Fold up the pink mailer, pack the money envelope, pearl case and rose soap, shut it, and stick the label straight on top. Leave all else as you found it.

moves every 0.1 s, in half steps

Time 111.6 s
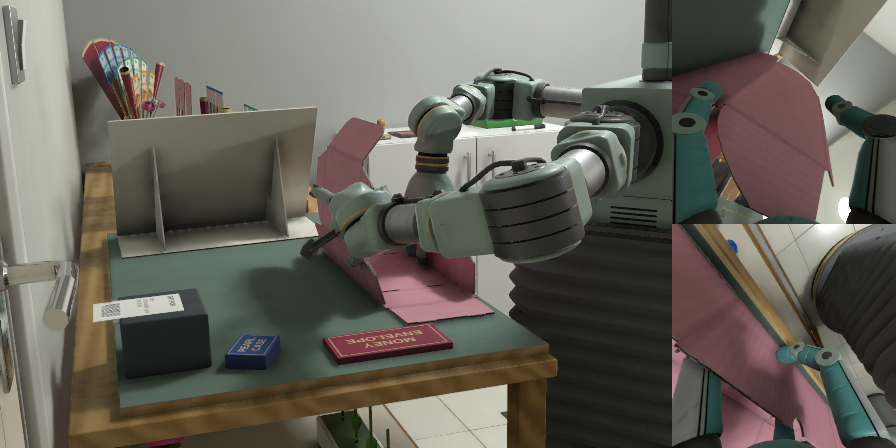C513 R537606623491599493569501427029t500466645i500498637m473516648e580542686 L505575578490512599414450498096t500560647i575461645m478488647e550553464

L544498510i497495501m501499499
L544502510500502504500i490493502
L545506512500502504500i488494503
L545510512500502504500i486494503m501501499
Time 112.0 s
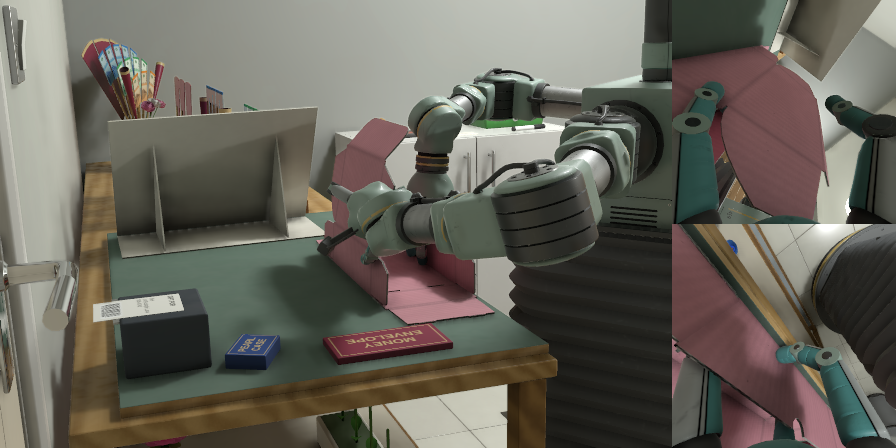C513 R537606623491599494569501427029t500466645i500498637m473516648e580542686 L511575579489512599416446498094t500560647i571463647m478487647e553553463

L543514513498502505500i487494502
L543516513500502504500i490492500m503503498
L542518514501504506500i493491499m504504498
L542522514502504504500i496489498m506505498
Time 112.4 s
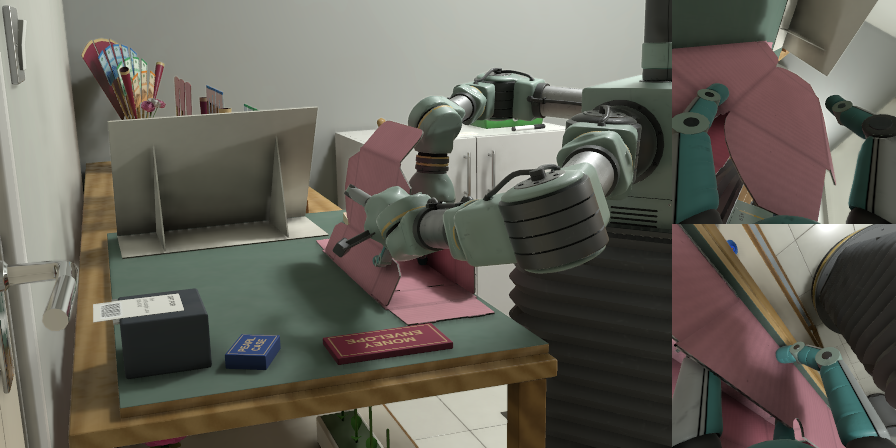C513 R537606623491599494569501427029t500466645i500498637m473516648e580542686 L517578581489513599419441499092t500560647i568465647m478488646e555555462

L536524512501504502500
L528520510501502497500
L517514506
L510508506502500492500
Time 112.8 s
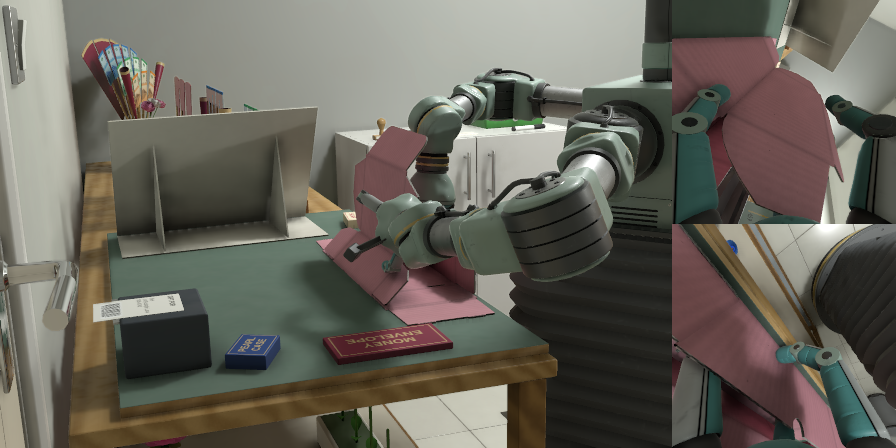C513 R537606623491599494568501427029t500466645i500498637m473516648e580542686 L520581582489513598421439499089t500560647i567466647m480489646e556557462

hold
hold
hold
hold
L506508506505502488500
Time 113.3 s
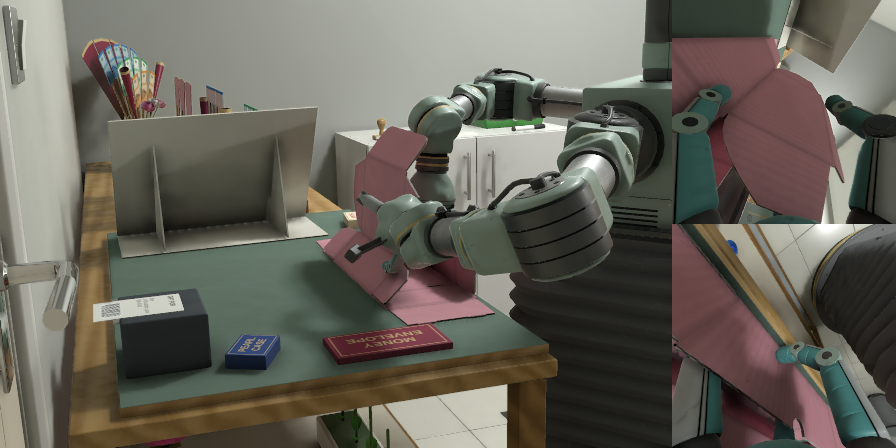C513 R537606623491599494568501427029t500466645i500498637m473516648e580542686 L521581582488514598420439499088t500560647i566467647m480489646e555557462

L506512506505502484500
L506512506505502484500i501491500m499498501
L506510503504500486500i500486499m498496501
L505506504i505484497m498495501
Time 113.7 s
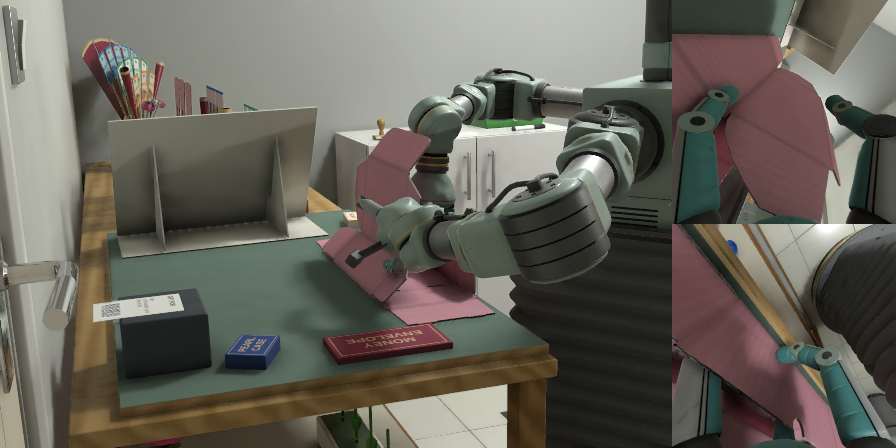C513 R537606623491599494568501427029t500466645i500498637m473516648e580542686 L521582582489513599418443499086t500560647i561473650m477487647e555557462

Li509481495m500497500
Li509481495m503500499
Lm505505498
hold
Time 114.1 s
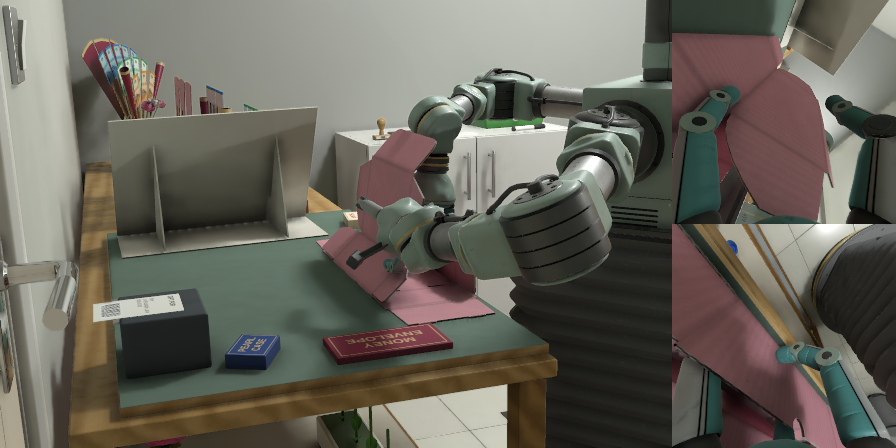C513 R537606623491599494568501427029t500466645i500498637m473516648e580542686 L521582582489513599417444498087t500560647i561473650m477484647e555558462

hold
hold
hold
hold
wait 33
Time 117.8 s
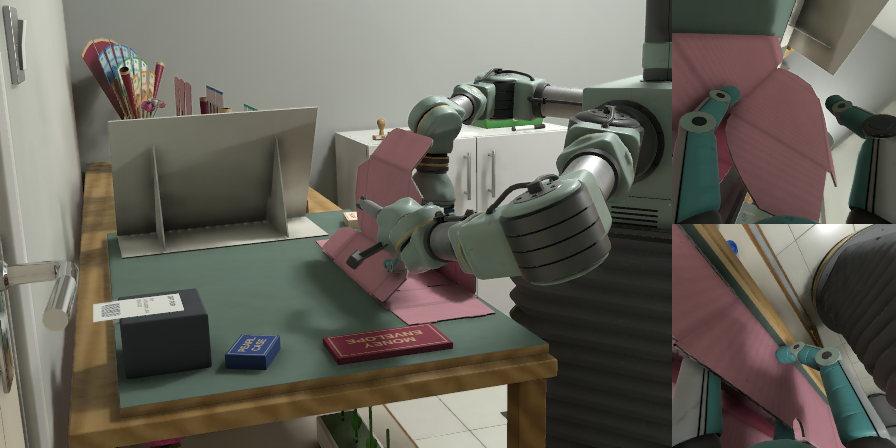C513 R537606624491599494568501427029t500466645i500498637m473516648e580542686 L521582582489513599417444498086t500560647i561473650m478486647e555558462

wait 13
L493488499
L481474494503500496500
L467466491
L458466486502500495500i508488496m499503500
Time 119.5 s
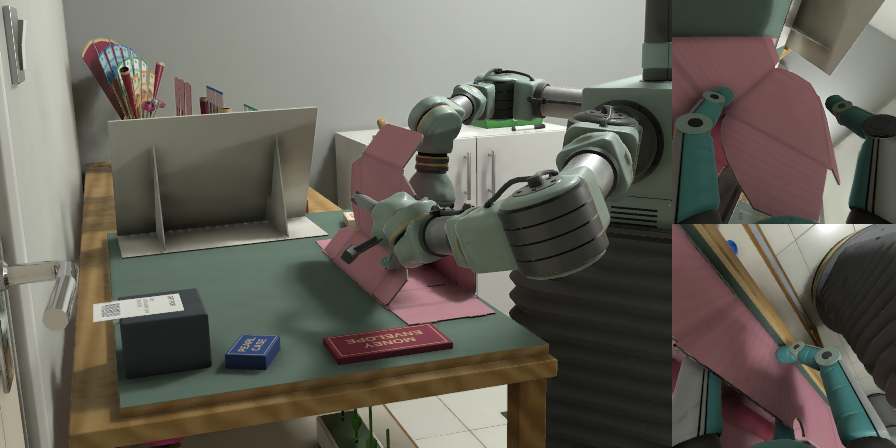C513 R537606624491599493568501427029t500466645i500498637m473516648e580542686 L518579581489512599417444498088t500560647i564465649m480486646e555556462

L450474484501500493500i509488495m497504501
L446482484500500491500i510487494m496504501
L443490483501500493500i508488495m497503501
L443498483i505492497m499501500
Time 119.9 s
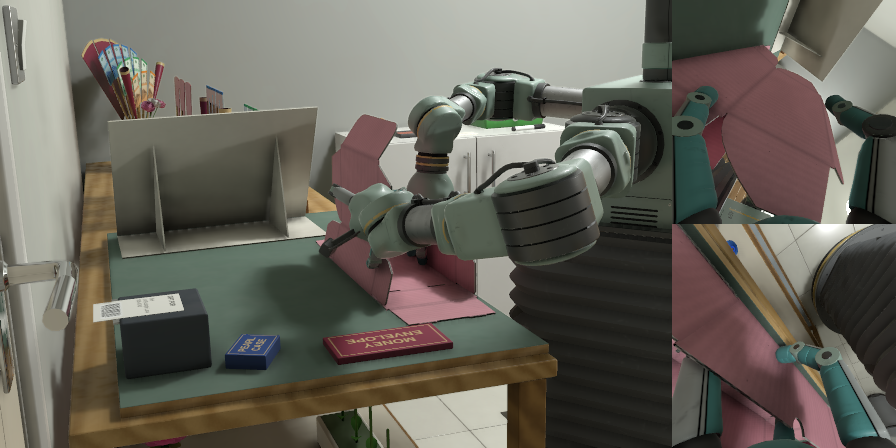C513 R537606624491599494568501427029t500466645i500498637m473516648e580542686 L510576579490513599415447498099t500560647i573454644m476490647e552553463

L443508483i501500501m502498500
L448516481i496507503m502497499
L472514458i495508504
L499504432i496506503m501499500e551504476
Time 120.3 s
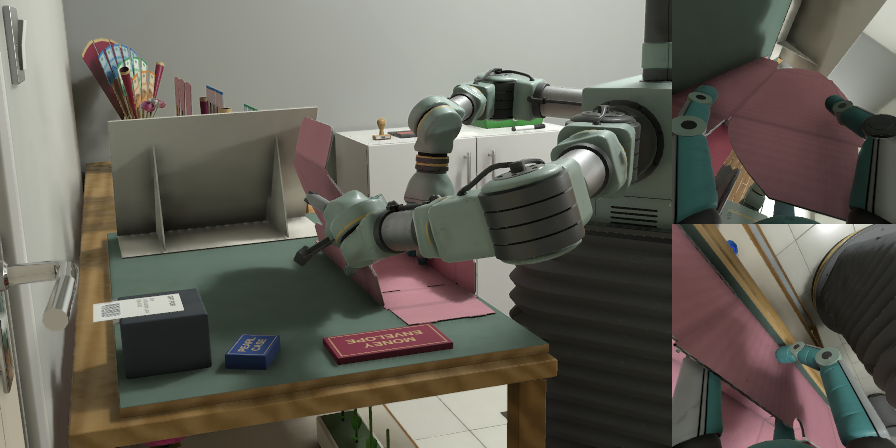C513 R537606624491599494568501427029t500466645i500498637m473516648e580542686 L501578575490512599415448498096t500560647i572457645m478488647e550553464

L519494410i498503501m501500500
L528484402
L530478401i499501500
L528476409
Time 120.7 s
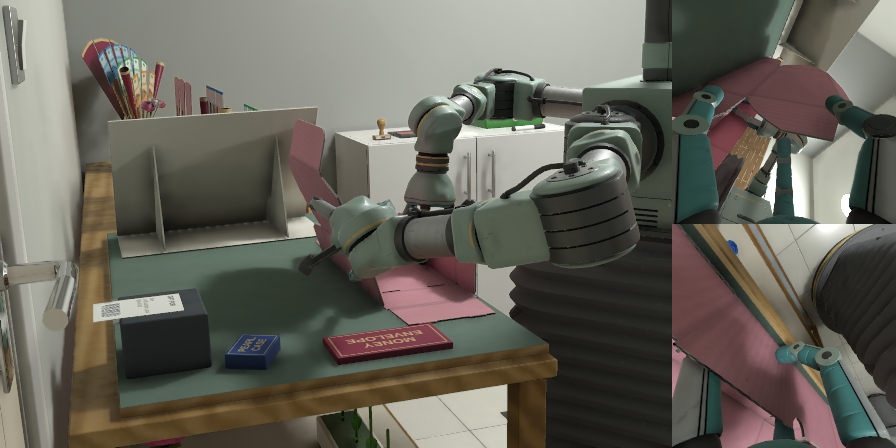C513 R537606623491599494568502427029t500466645i500498637m473516648e580542686 L505576560489512599415447497094t500560647i570460647m479488647e564553459

L520480437
L511488466
hold
L502498499
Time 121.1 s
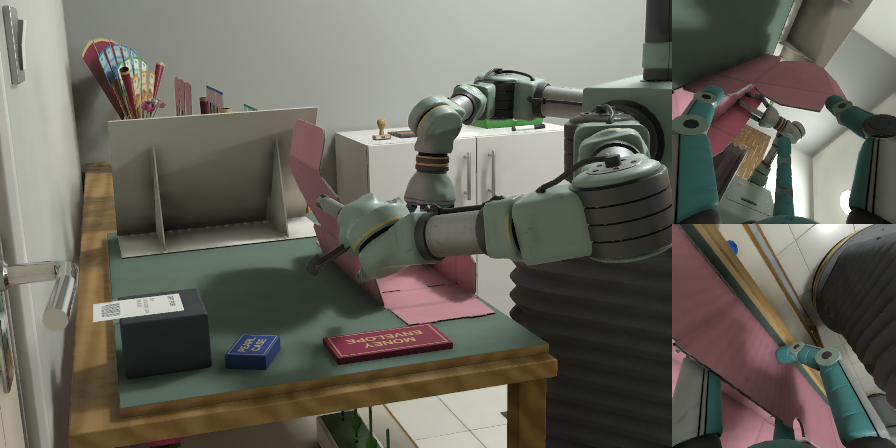C513 R537606624491599494568501427029t500466645i500498637m473516648e580542686 L507574551489512599415447497094t500560647i569460647m479488647e571551457

hold
hold
R502512504 L505486497486498492500t500489500i493504500m491494490
R501506502 L507474492473496485500t500485500i490506500m494496486
R502500499 L508466489462494477500i491506500
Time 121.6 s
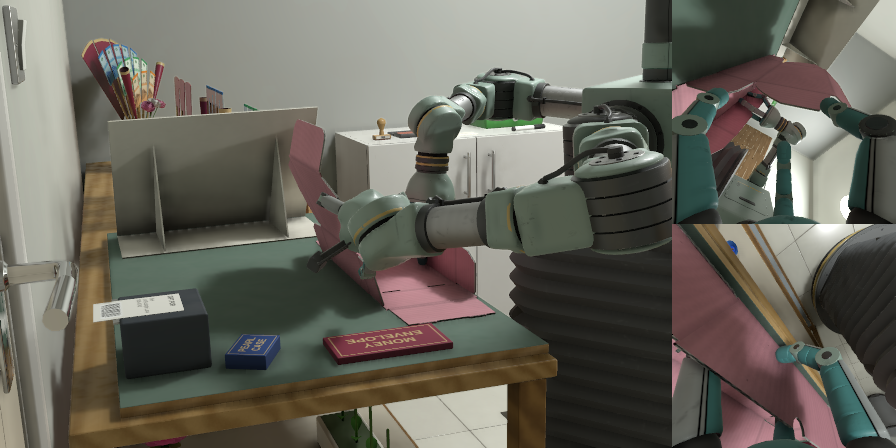C513 R537606624491599494568501427029t500466645i500498637m473515648e580542686 L507573551489518598413450500085t500551647i563464647m475485638e572548456

R501496497 L506466490460492477500t500489495i491505499m497498495
R501494493504510500500m498503498 L500472491457490476500t500489490i491505499m500500498
R502496487504520500500m497508498 L493480492458488478500t500488487i490505499
R502496483502526499500m499512498 L489488492459486479500t500493492i489506500
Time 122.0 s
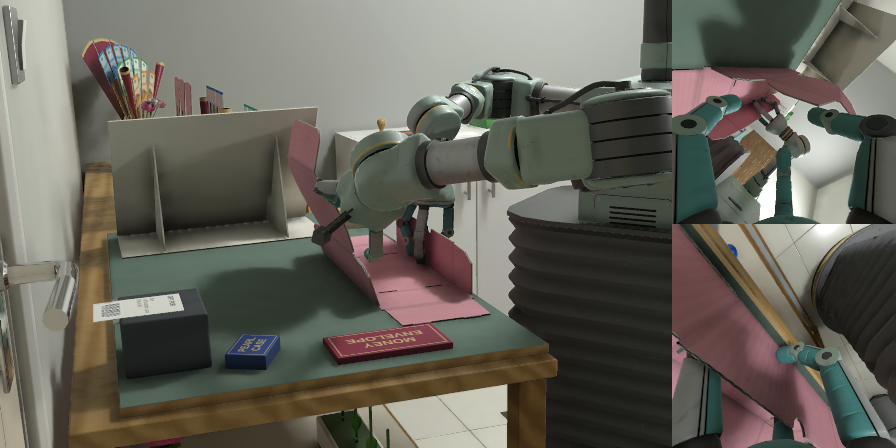C513 R537606623492600496565502424028t500466645i500499637m473515647e579541684 L507569549488542590407463505068t500535637i551470646m473484633e572532458

R502496483502530499500m498505499 L485494494459486479500t500499498i489507500
R502496483500530500500m500499500 L482498496457484480500i489507499
R499498482500530500500i496498497m500495501 L476500497457484480500i489506495
R499498482500530500500 L474504498458482482500i490506491
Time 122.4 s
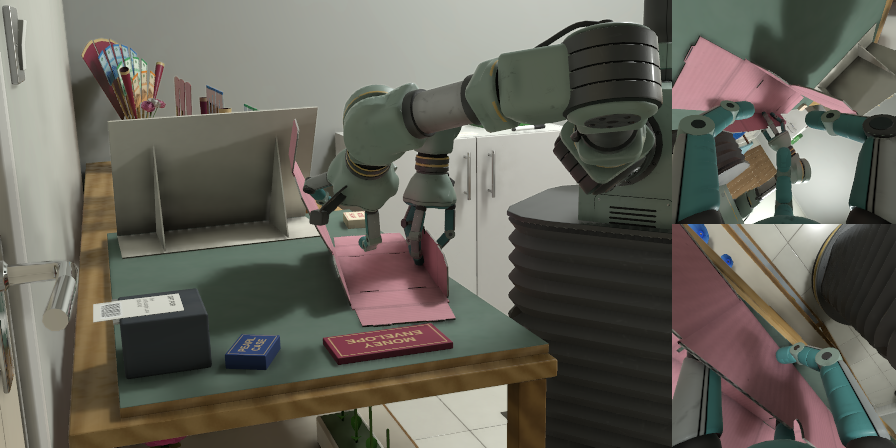C513 R536606620491600498552502415030t500466645i499499637m471517646e578542681 L504570547488564576403476505056t500534635i538478645m474485632e568517464

R498498480500530500500 L471506498459482484500t500499498i488507488
R497498479500530500500 L471508498457482485500t500498497i496502494
R496498480500528500500 L470508499457482485500t500498498i497502495
R496498480500528500500 L470510499456482483500t500498499i498501498
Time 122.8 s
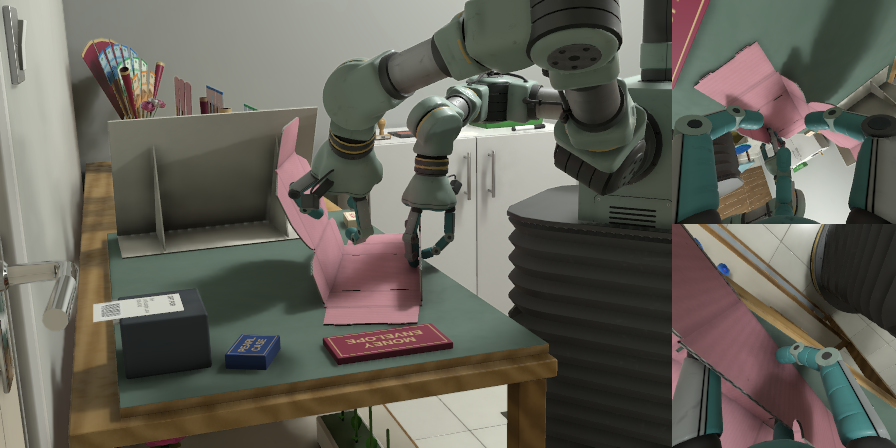C513 R536606617491600499539502408029t500466645i499499637m472515647e575542678 L499571547488579559401485500048t500533633i528484635m474485632e561502474

R496498480500528500500 L469512497458480482500t500499502i499501499m502501499
R493496479501530502500 L469512497458480482500t500496500i494504497m507504497
R493496479501528502500 L470512499459480484500t500500501i498501499m501501500e438444598
R496496484500520500500 L468512500457482485500t500497497i494503497m504503498e435462593
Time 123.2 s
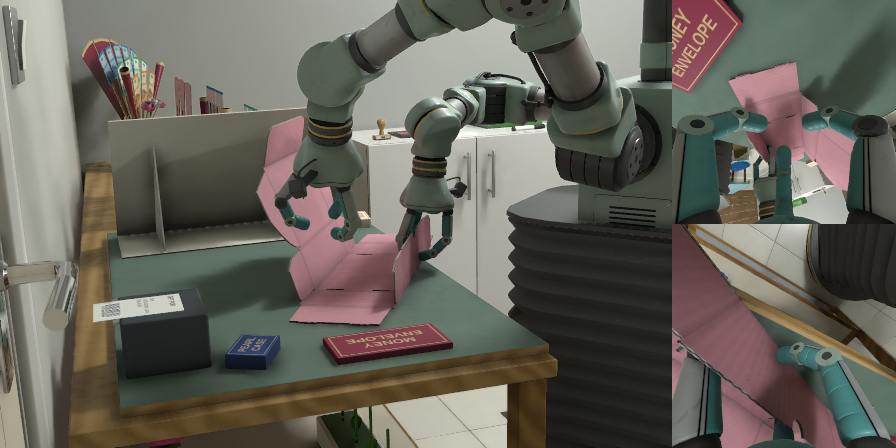C513 R534606613491600501522503402029t500466645i499499637m472515647e573543674 L493574545492594534401495491040t500530633i524486632m478487631e552490490

R501498493500512500500 L468512500457482485500t500500499i502499501m496498502e432480583
L468512500457482485500e429496578
L470512500460482485500e429504571
L479508500471488489500i502499501e448508551
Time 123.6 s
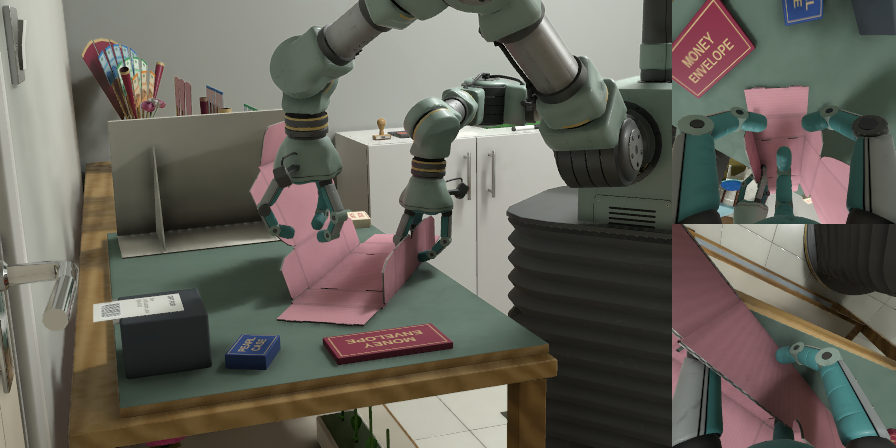C513 R534606612491600501517503401029t500466645i499499637m472515647e573543673 L488577545499599510402501481043t500530632i525486632m474485633e541487503

hold
hold
hold
hold
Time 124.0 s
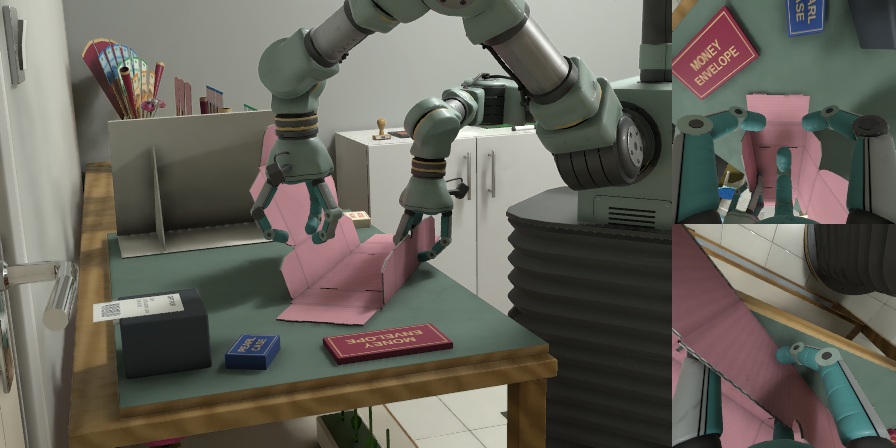C513 R534606612491600501517503401029t500466645i499499637m472515647e573543673 L486578544501600503402502478044t500530632i526485633m474485633e538488506

hold
hold
Rt500494497i501501496m494505495
Rt500499493m501501486
Rt500504489
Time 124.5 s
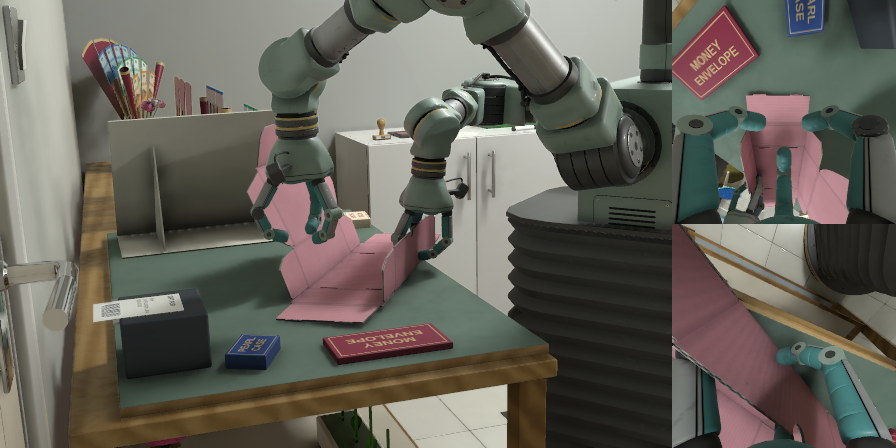C513 R534606612491600501517503401030t500464640i500499633m472516638e573543673 L486578544501600503402502478044t500530632i526485633m474485633e538488506

Rt500507493i498500497m499501499
R502496499499498498500t500504501i494498495m499501507
R502496499501498497500t500498506i493496494m501500506
R502494499500498496500t500496505i495497496m501500503
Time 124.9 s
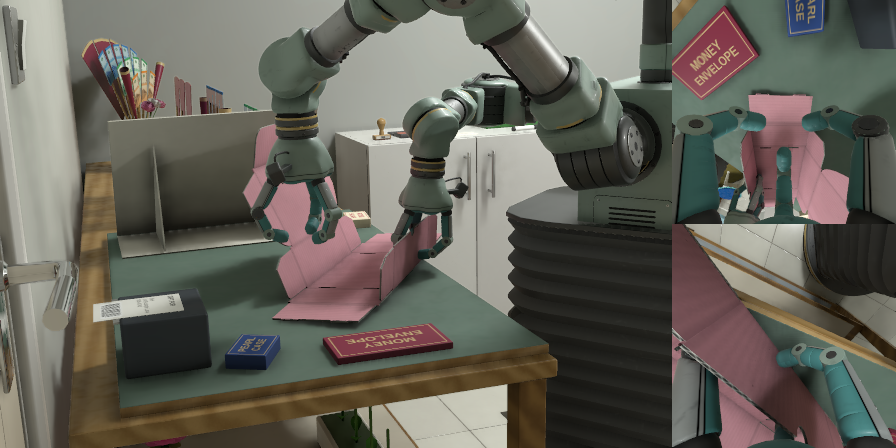C513 R534606612492600501517503402030t500466640i499499632m471516641e573543673 L486578544501600503402502478044t500530632i526485633m474485633e538488506

R503494501502498495500t500499499i497498498m502499497
R503496501500496496500t500499498i498499499m500501497
R504496500501496497500t500499498i499500499m499501498
R504496500501498497500t500498500m499502500
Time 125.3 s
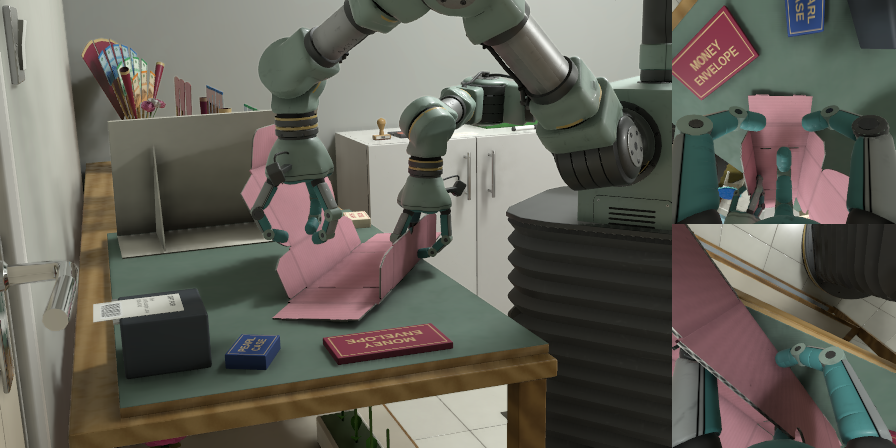C513 R534605612494600501519502402031t500465639i499499632m470516639e572542672 L486578544501600503402502478044t500530632i526485633m474485633e538488506

Rm499502500
Ri501500500m499502500
R503498501t500499500
hold
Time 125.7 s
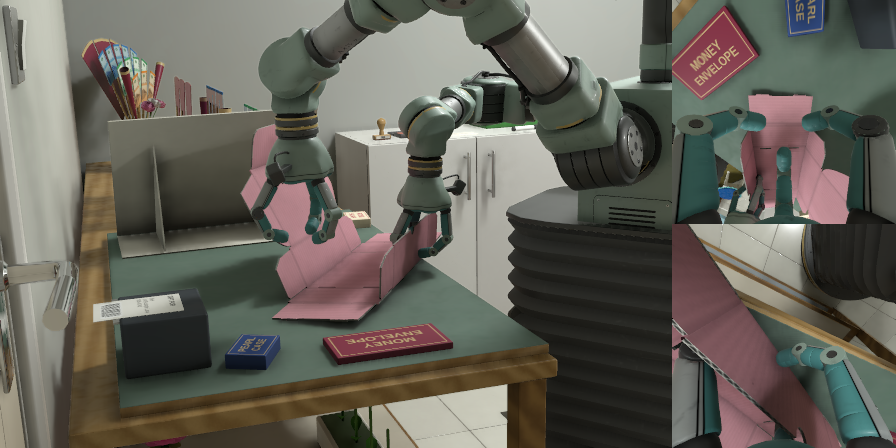C513 R534605612495600502519503402033t500463639i500500632m468517639e572542671 L486578544501600503402502478044t500530632i526485633m474485633e538488506

Rt500501498m501501498
hold
Rt500506495i529517500m506497492
Rt500506495i533520500m507497492
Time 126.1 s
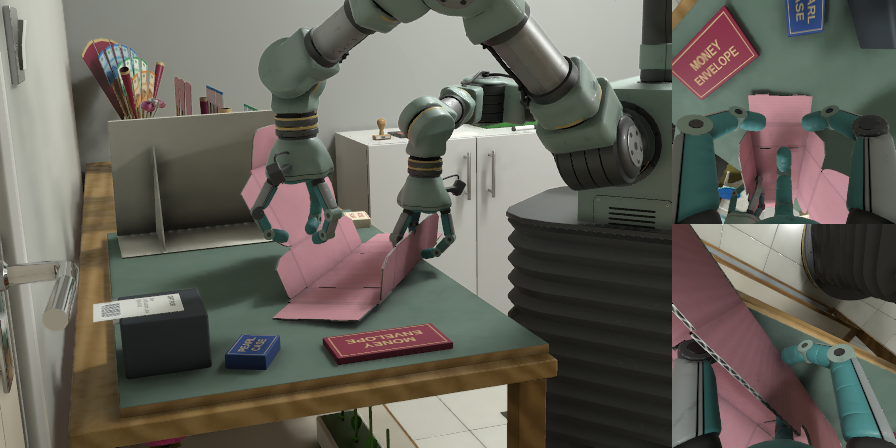C513 R534605612495600502519503402037t500467636i513507633m472516634e572542671 L486578544501600503402502478044t500530632i526485633m474485633e538488506

Rt500504496i525515499m506497493
Ri506503500m503499500
Ri495497503m506497503
Ri495497503m506497503
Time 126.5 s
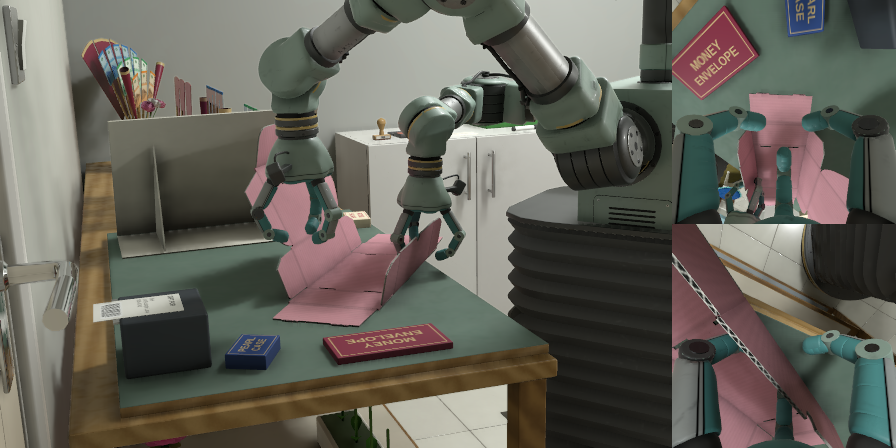C513 R534605612495600502519503402041t500470633i525515634m478513633e572542671 L486578544501600503402502478044t500530632i526485633m474485633e538488506

Ri494497503m506496503
Ri494497502m506496502
Ri496498503m506496502
Ri499499503m506497502
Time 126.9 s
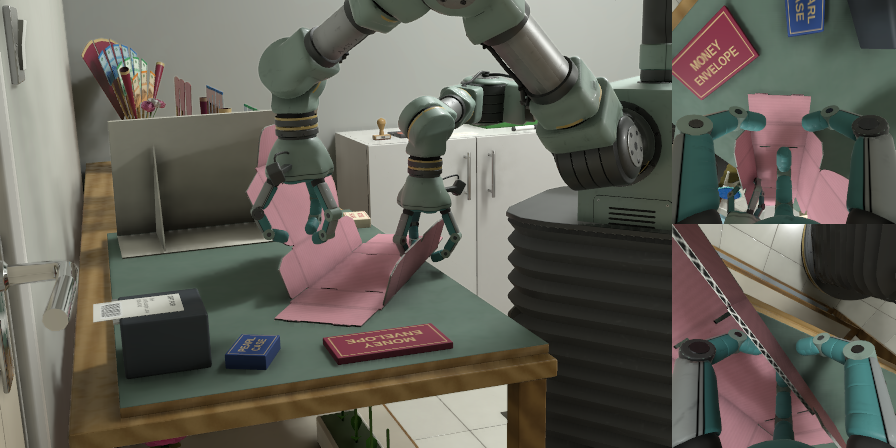C513 R534605612495600502519503402032t500470633i520512638m483509636e572542671 L486578544501600503402502478044t500530632i526485633m474485633e538488506

Ri502501504m504499503
Ri503502504m499503504
Ri504502504m492508505
Ri504502503m488510505
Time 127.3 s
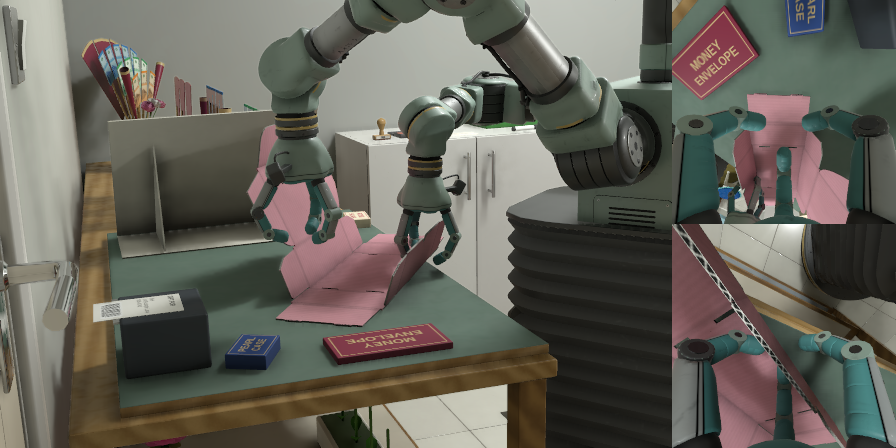C513 R534605612495600502519503402038t500470633i524514642m481513642e572542671 L486578544501600503402502478044t500530632i526485633m474485633e538488506

Ri504502504m487509505
Ri504502503m491504504
Ri504502503
Rm499499501
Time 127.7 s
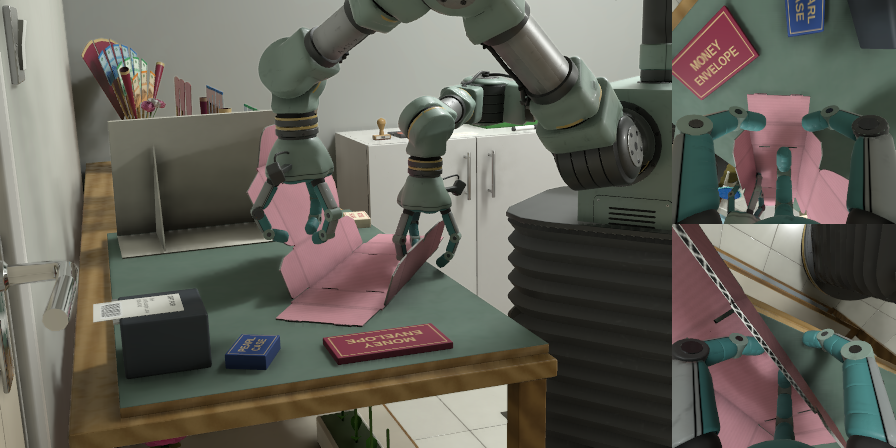C513 R534605612495600502519503402050t500470633i529516646m470518646e572542671 L486578544501600503402502478044t500530632i526485633m474485633e538488506

R503494501t500499500i505503495m497501495
R504480500t500498500i499499486m503498487
R506462499i498499487m503498487
R508450498t500498501i500500495m500500495
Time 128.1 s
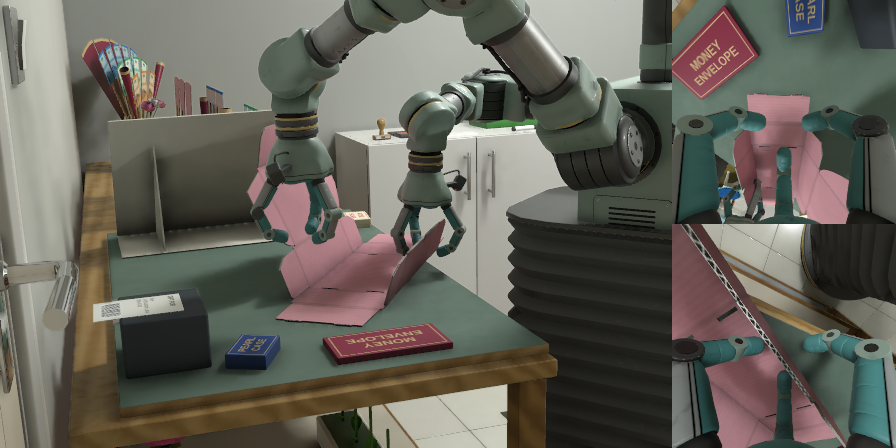C513 R534602612495600502519503402047t500468633i528516634m473516634e572541671 L486578544501600503402502478044t500530632i526485633m474485633e538488506

R510446497i498499497m501499497
R510446497i498499499m501499499
R511444499t500502499
R509432500500498500500i497498498m503498498
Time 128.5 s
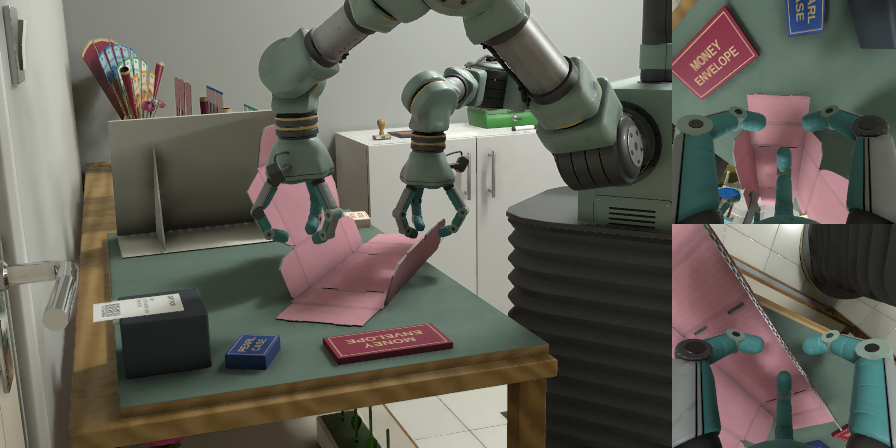C513 R536594611495600502519503402046t500468633i526515633m474515633e573535671 L486578544501600503402502478044t500530632i526485633m474485633e538488506

R504426503499494503500t500506498i493496497m507496497
R489440513497480504500t500500501i499499499m502499499
R469462526495466507500t500501499i497499499m503498499
R450484541494450510500t500499500i504502502m496502502
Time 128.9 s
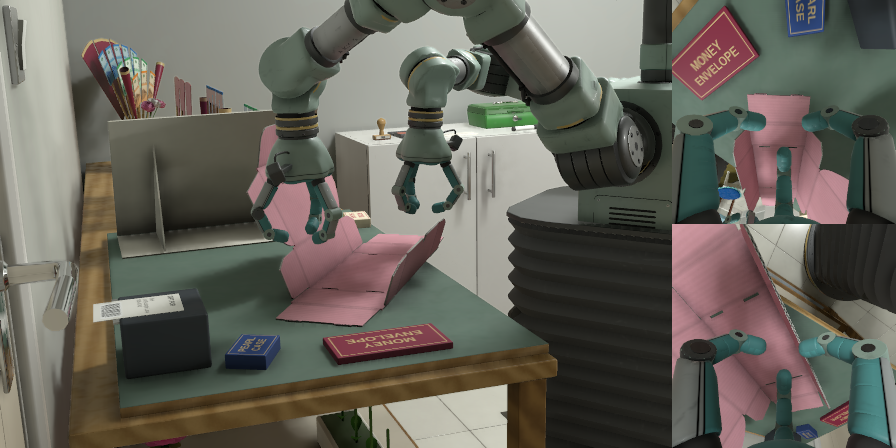C513 R533585614493600499531502405038t500471633i522513631m478513631e575528672 L486578544501600503402502478044t500530632i526485633m474485633e538488506

R437494548493440513500
R431500554494436515500t500499500
R434500550494438515500
R454500537497456511500
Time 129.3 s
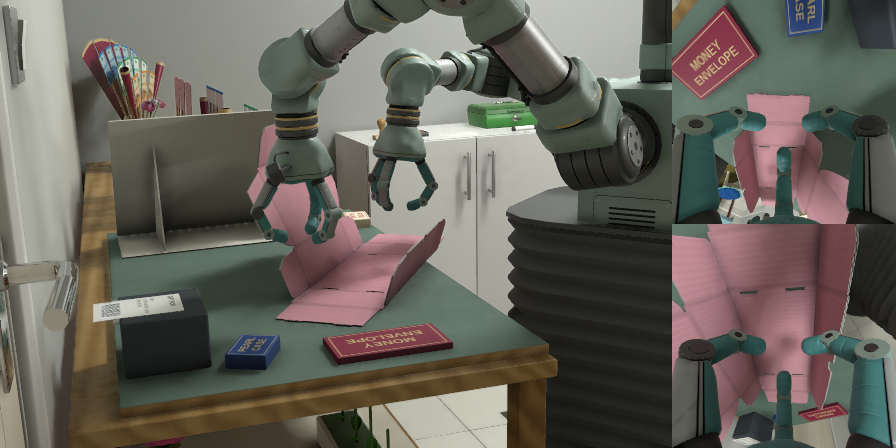C513 R521585622487599492562502421044t500470633i526515633m474515633e577529677 L486578544501600503402502478044t500530632i526485633m474485633e538488506

hold
hold
hold
hold
hold
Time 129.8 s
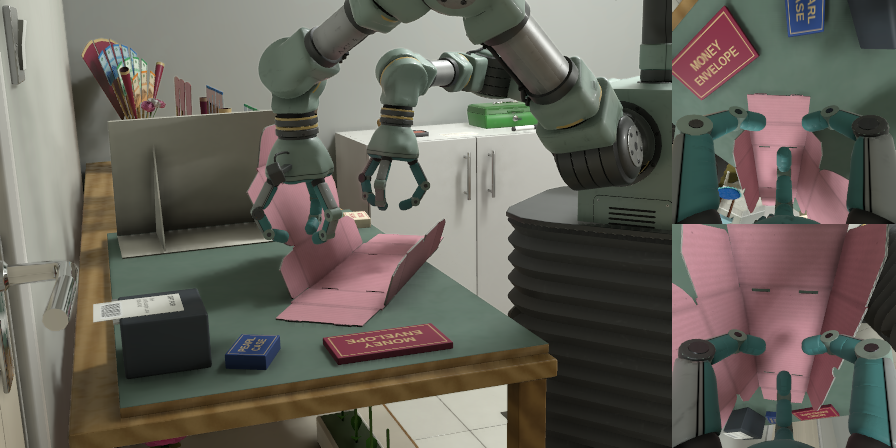C513 R519585623486599491567503425044t500470633i526515633m474515633e578530678 L486578544501600503402502478044t500530632i526485633m474485633e538488506

R503498501 L503494501
Re495502498 L503486501e495492503
Re496498500 L503476501e495480503
Re494494501 L503464501e493468504
Re494490501 L503458501e493462504
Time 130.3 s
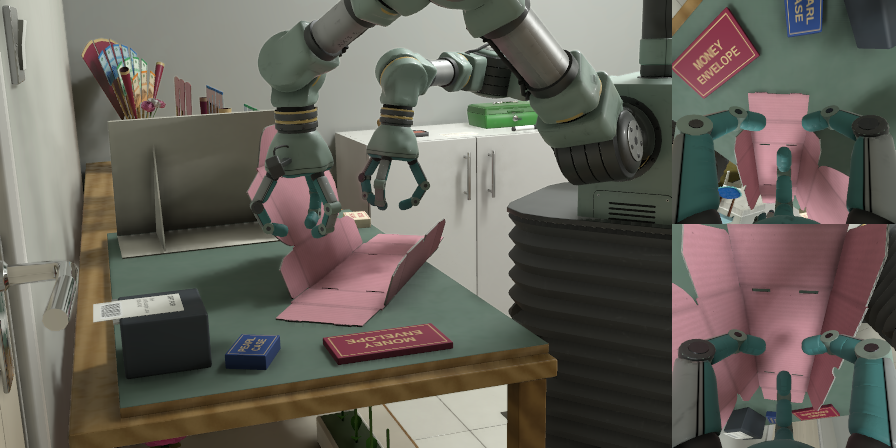C513 R519585623486599491566503425044t500470633i526515633m474515633e577529678 L486575544501600503402502478044t500530632i526485633m474485633e538485506

R503500501e494488501 L504454500e493458504
Re494488501 L504454500e494458501
Re496488500 L504456500e494460501
R503498501e496490500 L503462501e494468501
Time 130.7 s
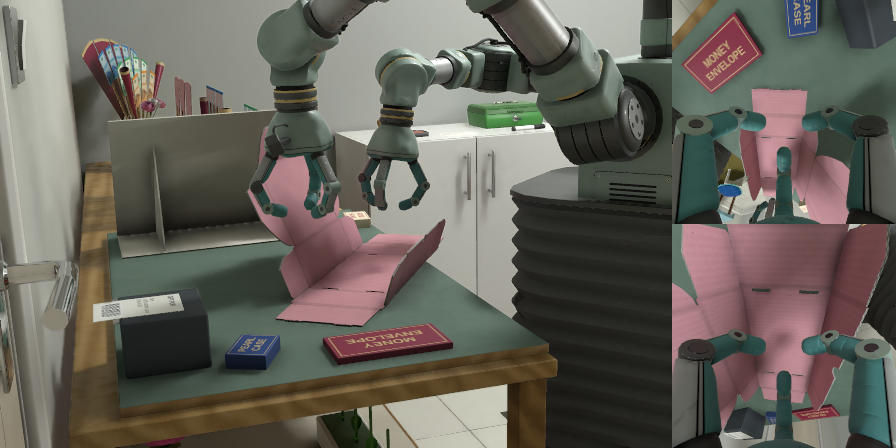C513 R519585623486599491566503425044t500470633i526515633m474515633e577527679 L486568544501600503402502478044t500530632i526485633m474485633e538478506

R503496501e497494499 L503472501e493478504
Re496500497
hold
hold
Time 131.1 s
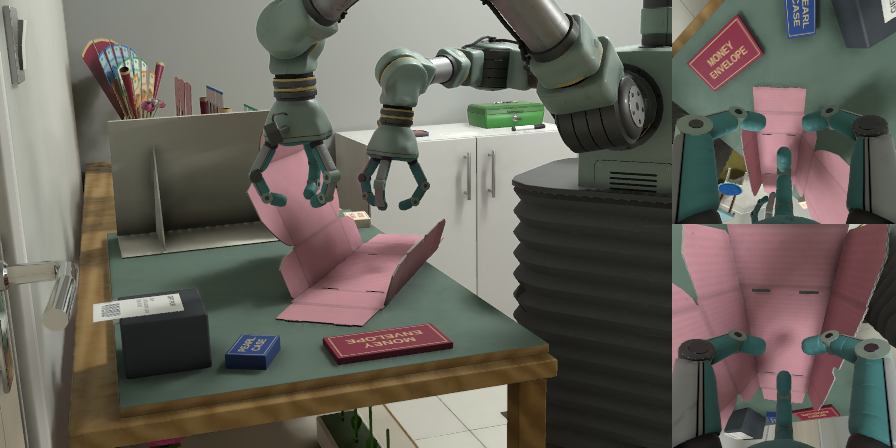C513 R519585623486599491566503425044t500470632i526515633m474515633e576526679 L486565544501600503402502478044t500530632i526485633m474485633e538475506

hold
hold
R505496504 B500500502
R505498509500502500500 B500501504
R507498517500504500500 B499501507
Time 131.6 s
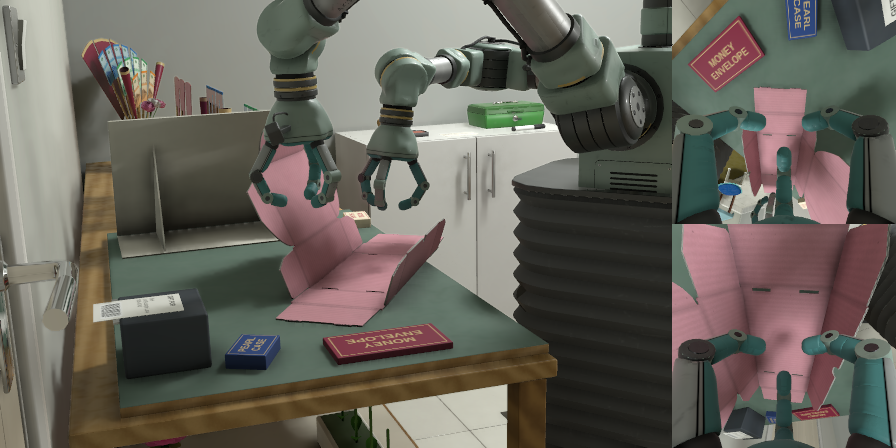C513 R519585623486599491567503425044t500470632i526515633m474515633e576526679 L486565543501600503403502478044t500530632i526485633m474485633e538475505

R509498520 B499501510
R513496527500506500500 B498502512
R514496533500508500500 B498502514
R513496541500510500500 B498502517
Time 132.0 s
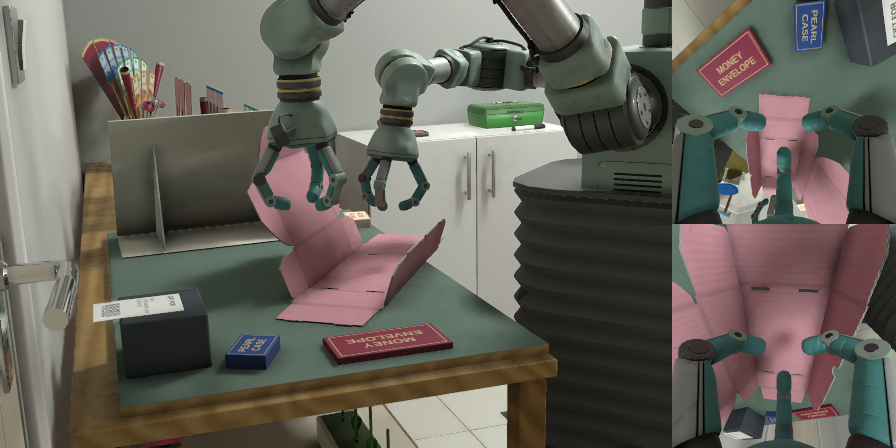C513 R519585622486599491567503425044t500470633i526515633m474515633e575526680 L488565537501600503403502474044t500530632i526485633m474485633e541475501

R513496545500510500500 B498502519
R516498550500510500500 B497503521
R516498553500510500500 B497503522
R519498556500510500500 B497503523
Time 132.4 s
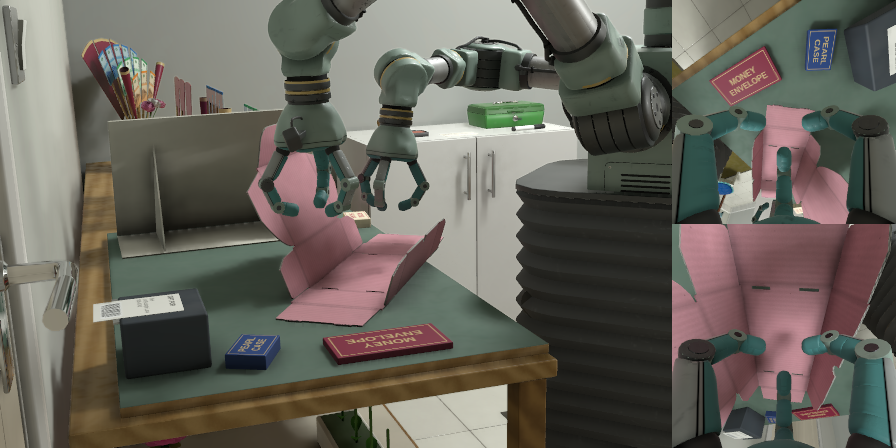C513 R519585622486599491567503426044t500470632i526515633m474515633e573526681 L491565527501600503405502468044t500530632i526485633m474485633e546475495

R518496558500512500500 B497503524
R519498560500512500500 B496504524
R519496560500512500500 B497504525
R519496560500512500500 B497503524
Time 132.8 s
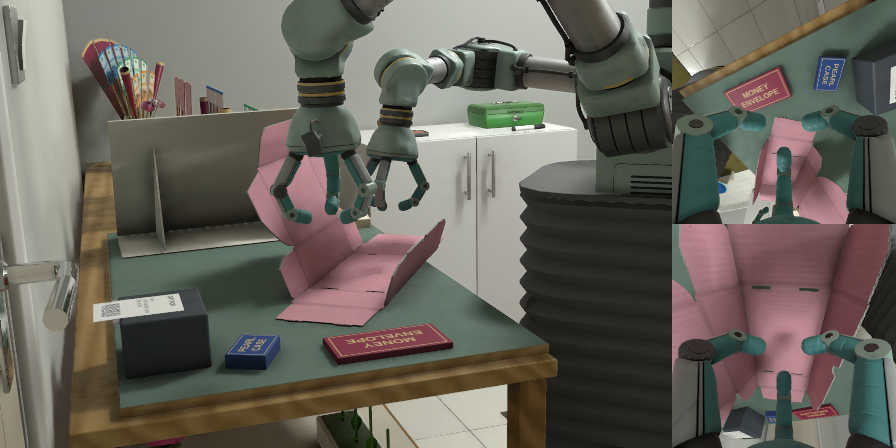C513 R519585622486599491567503426044t500470632i526515633m474515633e572526682 L496565515501600504408502462044t500530632i526485633m474485633e553475487

R518496558500512500500 B497503524
R518498558500512500500 B497503523
R519498556500512500500 B497503522
R517498552500512500500 B497503521
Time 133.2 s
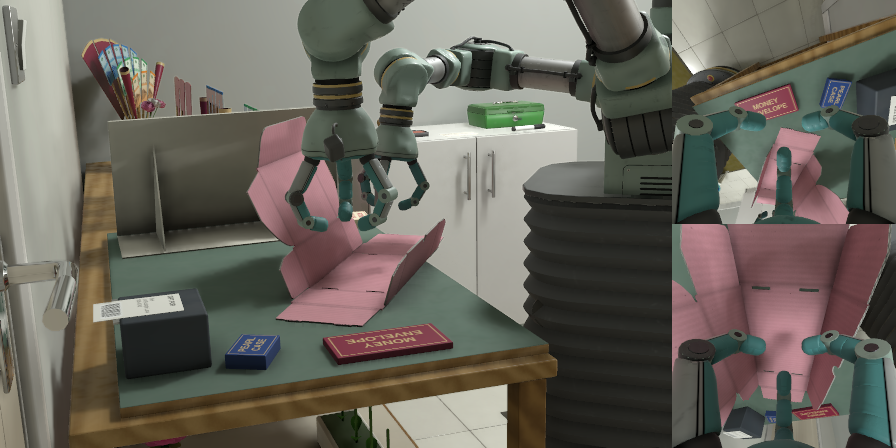C513 R519585622486599491567503426044t500470632i526515633m474515633e570526684 L501565505500600504410502456044t500530632i526485633m474485633e560475480

R515498549500510500500 B497503519
R514498542500510500500 B498502517
R512498539500508500500 B498502515
R510498535500506500500 B498501512
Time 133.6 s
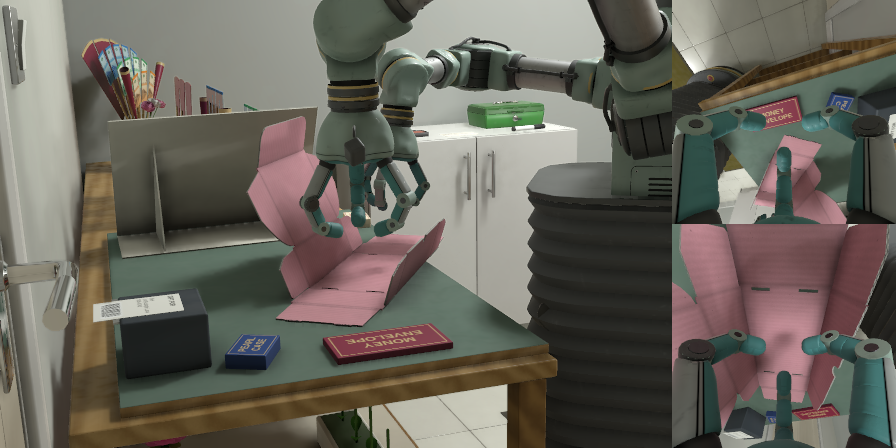C513 R519585623486599491566503425044t500470632i526515633m474515633e569527685 L505565497500600504413502451044t500530632i526485633m474485633e565475475

R508498527500506500500 B499501510
R509496520 B499501507
R505498513 B499501505
R504498507
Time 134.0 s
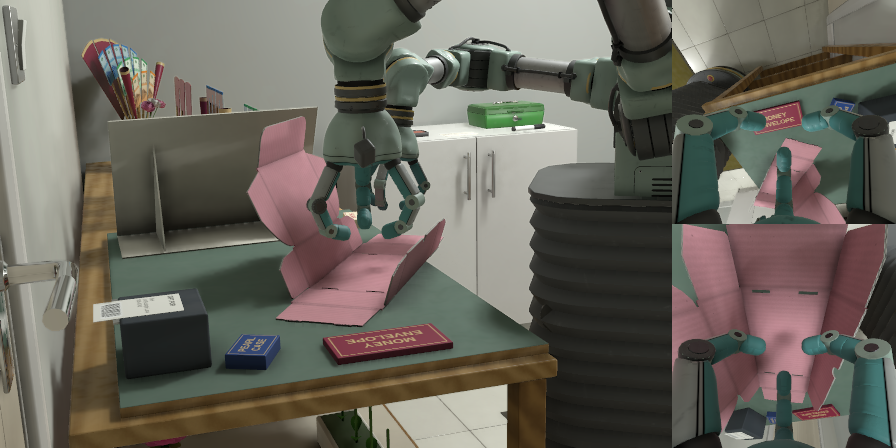C513 R520585623486599491566503425044t500470632i526515633m474515633e569527686 L507565494500600504414502450044t500530632i526485633m474485633e568475473

hold
L503496501
hold
hold
hold
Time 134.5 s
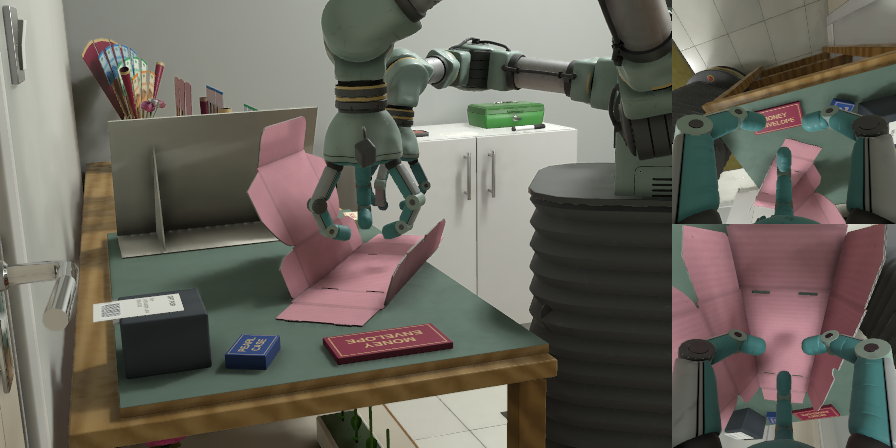C513 R520585624486599491566503425044t500470632i526515633m474515633e569527686 L507565494500600504414502450044t500530632i526485633m474485633e568475473

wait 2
L505496497501500502500
L508494493503500501500
L509494488505498502500
L514494483508498502500
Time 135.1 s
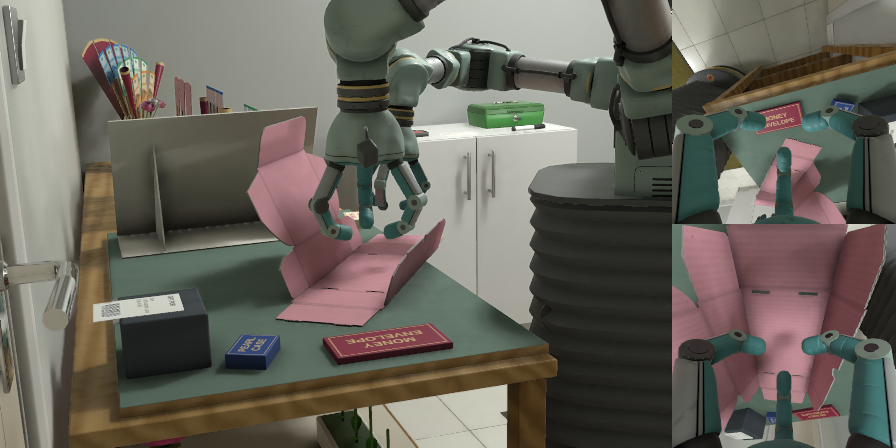C513 R520585624486599491566503425044t500470632i526515633m474515633e569527686 L508565493500600505414502450044t500530632i526485633m474485633e570475472

L514494481511498503500e522520465
L518494479512498505500e529526457
L521496477514498504500e531532453
L524498478516500505500e534538449
